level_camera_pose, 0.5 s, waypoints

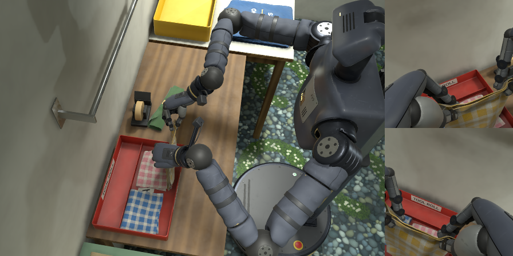R -32 1059 694, -9 93 -37, -99 -4 16, 0, tips 14 37 125, 25 48 125, 7 50 126, -10 43 56, -22 42 51. L -48 1068 591, 2 93 38, 99 4 -16, 0, tips 14 -39 125, 25 -50 126, 6 -52 126, -10 -43 56, -22 -42 51. Base. Camera 2099, 3 84 54, 100 -3 0
R492765423491593463401496516000t500500500i500500500m500500500r500500500l500500500 L488767398502593538599504484000t500500500i500500500m500500500r500500500l500500500 B500500500

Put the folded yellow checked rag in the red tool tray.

R468787426472590466404476515000t502517494i497493497m499493497 L463789400484590540596524485000t503484494i498507497m500508496
